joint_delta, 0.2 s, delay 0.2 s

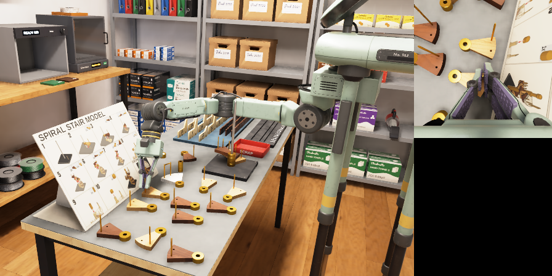R joints 7 86 -84 86 -78 71 -34, 646 451 47, -18 46 -87, 93 36 0, 3. Torso joints 609. Base. Camera -26 1309 604, 44 -83 -34, -88 -48 4

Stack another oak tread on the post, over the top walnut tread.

R513518516517515515511497 B500500500
